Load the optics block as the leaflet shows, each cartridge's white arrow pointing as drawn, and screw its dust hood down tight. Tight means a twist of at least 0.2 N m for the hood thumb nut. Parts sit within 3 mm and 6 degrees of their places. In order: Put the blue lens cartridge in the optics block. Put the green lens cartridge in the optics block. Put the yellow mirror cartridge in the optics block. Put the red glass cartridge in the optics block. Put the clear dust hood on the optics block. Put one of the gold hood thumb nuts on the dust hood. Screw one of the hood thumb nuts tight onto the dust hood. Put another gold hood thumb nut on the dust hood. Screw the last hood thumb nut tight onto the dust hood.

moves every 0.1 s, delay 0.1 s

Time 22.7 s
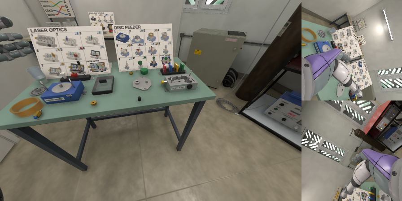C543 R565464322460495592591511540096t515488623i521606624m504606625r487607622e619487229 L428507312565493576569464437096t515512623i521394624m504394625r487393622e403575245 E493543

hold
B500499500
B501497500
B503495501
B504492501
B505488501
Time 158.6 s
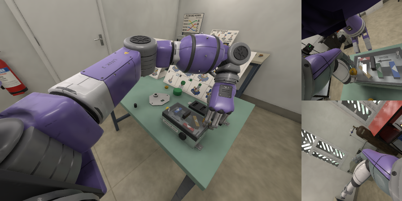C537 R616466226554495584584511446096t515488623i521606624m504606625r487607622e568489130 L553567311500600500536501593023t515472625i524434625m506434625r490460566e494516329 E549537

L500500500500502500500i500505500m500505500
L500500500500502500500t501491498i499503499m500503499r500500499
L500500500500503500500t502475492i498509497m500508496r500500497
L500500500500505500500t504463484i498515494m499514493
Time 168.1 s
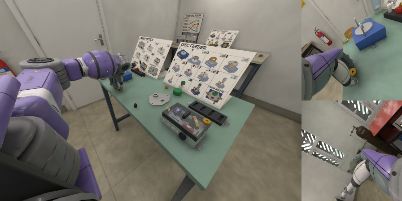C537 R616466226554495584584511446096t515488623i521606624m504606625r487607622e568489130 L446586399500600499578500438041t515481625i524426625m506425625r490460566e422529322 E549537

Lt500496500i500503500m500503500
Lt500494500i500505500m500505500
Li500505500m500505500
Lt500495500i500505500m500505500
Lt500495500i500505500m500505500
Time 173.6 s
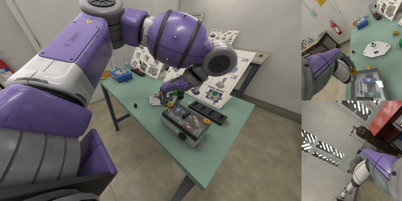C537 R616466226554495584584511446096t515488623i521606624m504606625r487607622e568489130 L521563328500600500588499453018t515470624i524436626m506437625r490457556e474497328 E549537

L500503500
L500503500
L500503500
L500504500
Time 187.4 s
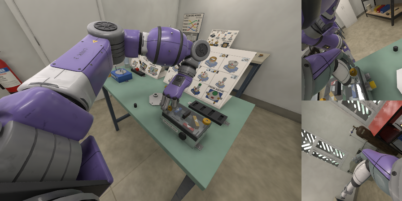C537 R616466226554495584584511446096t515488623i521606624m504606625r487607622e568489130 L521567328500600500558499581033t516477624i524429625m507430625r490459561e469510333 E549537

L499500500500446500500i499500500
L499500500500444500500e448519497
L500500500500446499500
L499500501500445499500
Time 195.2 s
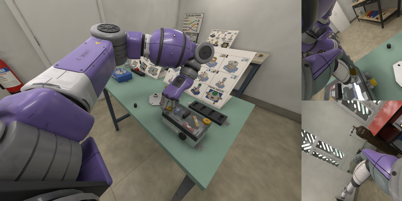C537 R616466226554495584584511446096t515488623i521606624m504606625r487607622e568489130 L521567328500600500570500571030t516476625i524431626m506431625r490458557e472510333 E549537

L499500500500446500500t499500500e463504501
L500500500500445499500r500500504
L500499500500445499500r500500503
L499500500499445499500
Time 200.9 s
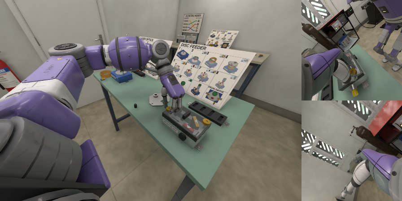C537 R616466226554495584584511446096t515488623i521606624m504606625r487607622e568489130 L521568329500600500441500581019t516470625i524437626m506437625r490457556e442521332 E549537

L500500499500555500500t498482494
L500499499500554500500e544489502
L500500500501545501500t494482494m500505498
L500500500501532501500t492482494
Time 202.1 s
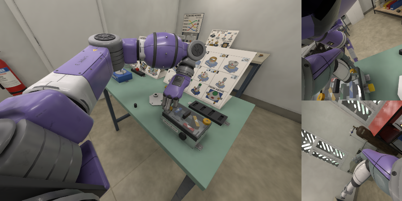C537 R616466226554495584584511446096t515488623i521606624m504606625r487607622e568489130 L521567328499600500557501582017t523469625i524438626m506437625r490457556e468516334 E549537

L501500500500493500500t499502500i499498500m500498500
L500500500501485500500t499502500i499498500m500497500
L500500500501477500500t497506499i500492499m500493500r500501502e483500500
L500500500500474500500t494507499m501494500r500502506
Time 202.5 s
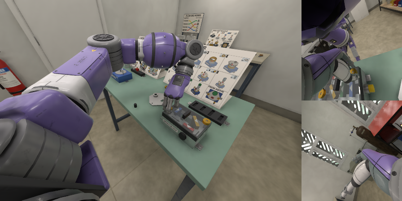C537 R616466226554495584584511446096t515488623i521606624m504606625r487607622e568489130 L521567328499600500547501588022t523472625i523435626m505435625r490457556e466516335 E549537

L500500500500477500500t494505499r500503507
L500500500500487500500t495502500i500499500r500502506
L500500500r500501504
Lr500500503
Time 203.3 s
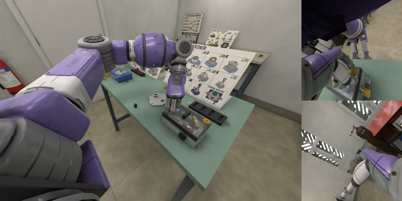C537 R616466226554495584584511446096t515488623i521606624m504606625r487607622e568489130 L521567328500600500517500598031t515476624i523431625m506431625r490460566e460517335 E549537

Lt500496500i500504500m500505500
L500500500500501500500t500496500i500504500m500504500
L500500500500502500500t500496500i500505500m500505500
L501500500500503500500t500501500i500505500m500499500
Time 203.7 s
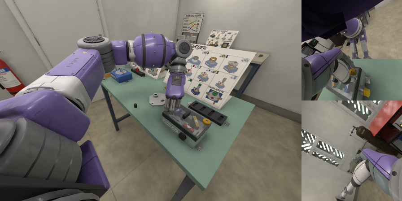C537 R616466226554495584584511446096t515488623i521606624m504606625r487607622e568489130 L521568329500600500519500598023t515472624i523435625m506435625r490460566e460517335 E549537

L501500500500504500500t500497499i500501499m500502499
L500500500500505500500t501482494i499507497m500508496r500500498
L500500500500508500500t503471489i498512495m500513494r500500497
L501500500500512500500t502473490i498512496m500512495e508495499
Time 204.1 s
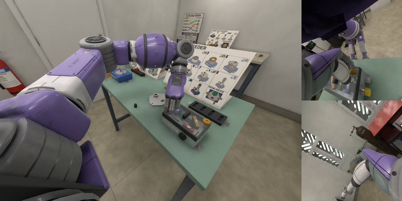C537 R616466226554495584584511446096t515488623i521606624m504606625r487607622e568489130 L521568329500600500526500597019t516471624i524437625m506436625r490460565e461517335 E549537

L501499499501517500500m500512495r500500497
L500499499501520500500t501471488i498514495m499514494r500500497
L500500499500521500500t500473490i498513496m499512495
L500499499500521500500t500472489r500499497
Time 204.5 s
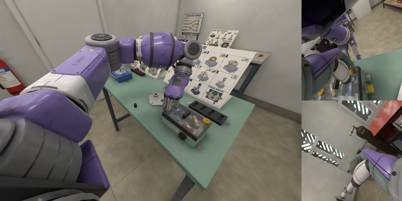C537 R616466226554495584584511446096t515488623i521606624m504606625r487607622e568489130 L521567328501600500550500587017t518469624i524437625m505438624r490460561e466516334 E549537

L500499499500520500500t499469487i497515495m500512495e511497499
L500500499500520500500t498466484i497518493m501513494r500499497e512492498
L500500499500517501500t496467484r500499498e509489497
L499499499500513500500t494467484r500499498
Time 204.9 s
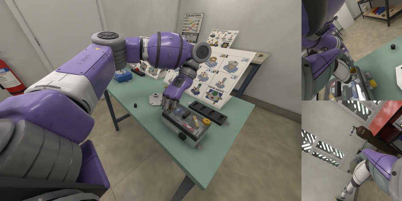C537 R616466226554495584584511446096t515488623i521606624m504606625r487607622e568489130 L522568328501600500573500568015t523468624i523436625m505440624r490459558e471514334 E549537

Lt492467484r500499499
L499500500500502500500
Lt490467484r500499499
hold
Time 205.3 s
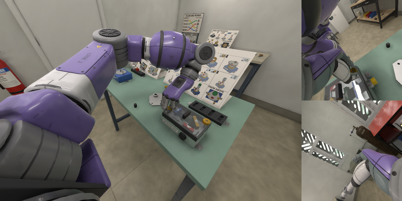C537 R616466226554495584584511446096t515488623i521606624m504606625r487607622e568489130 L522568328501600500578500562015t523468624i523436625m506440624r490458556e472513334 E549537

L499499500500503500500
L499499499500510500500t489467484m500511495e504493498
L499500499501514500500e505489497
L499499499501509500500t488467484
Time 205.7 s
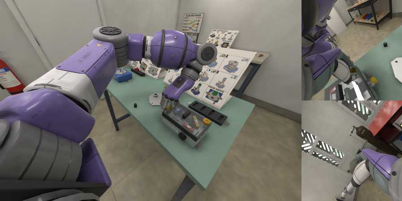C537 R616466226554495584584511446096t515488623i521606624m504606625r487607622e568489130 L522567328501600500584500555015t523468624i523436625m506440624r490457555e473512333 E549537

hold
Lt486467484
hold
L499500499500503500500
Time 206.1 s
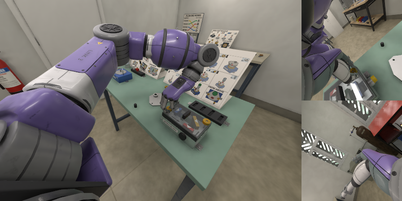C537 R616466226554495584584511446096t515488623i521606624m504606625r487607622e568489130 L522568328500600500586499551016t521468624i523436625m506440624r490457555e474510333 E549537

L499500499500509500500
L499500499500513500500
hold
L499500499500503500500
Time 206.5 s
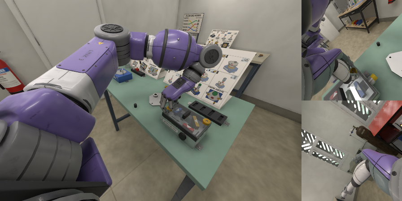C537 R616466226554495584584511446096t515488623i521606624m504606625r487607622e568489130 L521568328501600500591499541016t521469624i523436625m506440624r490457555e475510333 E549537

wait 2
Lt493477491i499512496m500507497
Lt497495498i500503499m500502499
Lt500501500i500499500m500499500
Lt499501500i500499500m500498500
Lt499501500i500498500m500497500
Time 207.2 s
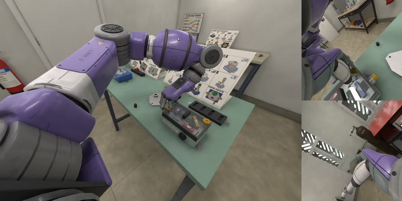C537 R616466226554495584584511446096t515488623i521606624m504606625r487607622e568489130 L521568328500600500592500540020t522471624i523435625m505439624r490457555e475510333 E549537

Lt498501500i500497500m500497500
Lt497506500i500493500m500492500r500501503
Lt494513500i500488500m501487501r500502506
Lt494515500i501488500m501486501r500503507
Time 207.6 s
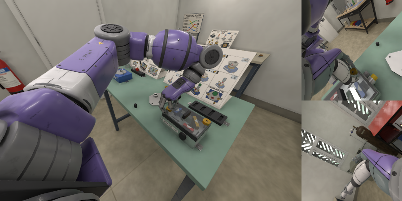C537 R616466226554495584584511446096t515488623i521606624m504606625r487607622e568489130 L521568328500600500592499539029t520475624i523430625m505433624r490458557e475510333 E549537

Lt496509500i501493500r500502506
Lt499503500r500501505
Lt500499500m500498500r500500503
Lt500499500
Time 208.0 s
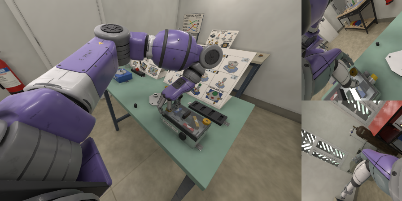C537 R616466226554495584584511446096t515488623i521606624m504606625r487607622e568489130 L521568328500600500592499539051t515487624i524421625m506421625r490460565e475510333 E549537

hold
L500499500
hold
L500496500e499496499
L500485500e501489497
L499472501500498500500e498479494
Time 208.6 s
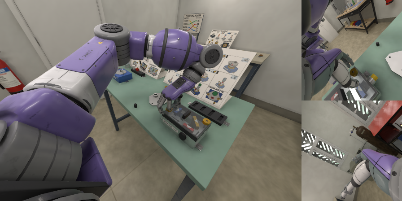C537 R616466226554495584584511446096t515488623i521606624m504606625r487607622e568489130 L521567328501600500592499540051t515486624i524421625m506421625r490460566e475509333 E549537

L496461502499491498500e491469491
L492459505499480496500e481473492
L486470510500466493500e466495500
L482481514500455491500e453514505
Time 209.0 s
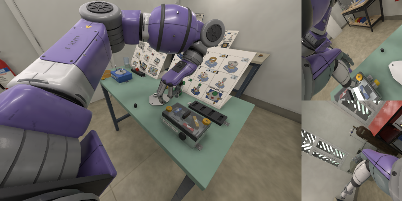C537 R616466226554495584584511446096t515488623i521606624m504606625r487607622e568489130 L520552329504600500585497553051t515486624i524421625m506421625r490460566e470499330 E549537

L480488514501451490500e447525505
L481490513502452490500e448530502
L482491511503455492500e454528498
L485493509503462494500e462524495
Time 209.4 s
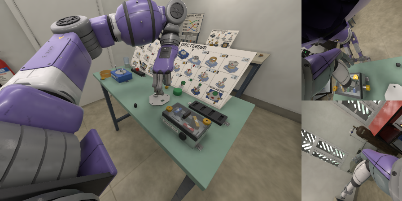C537 R616466226554495584584511446096t515488623i521606624m504606625r487607622e568489129 L512545335516598510529486595051t515486624i524421625m506421625r490460566e449508331 E549537

L490495507502474495500e474517495
L495497504501485497500
L498499502501493499500
hold
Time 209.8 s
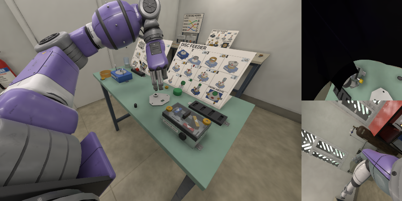C537 R616466226554495584584511446096t515488623i521606624m504606625r487607622e568489130 L508543338517597520486482597051t515486624i524421625m506421625r490460566e437515329 E549537

hold
hold
hold
hold
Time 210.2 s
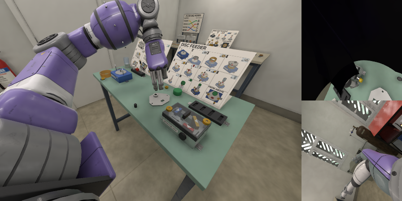C537 R616466226554495584584511446096t515488623i521606624m504606625r487607622e568489130 L507543339516596521485482597051t515486624i524421625m506421625r490460566e436515329 E549537

hold
hold
hold
hold
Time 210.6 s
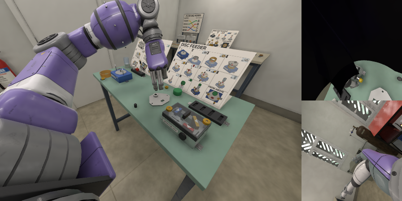C537 R616466226554495584584511446096t515488623i521606624m504606625r487607622e568489130 L507543339516596521485482597051t515486624i524421625m506421625r490460566e436515329 E549537

done
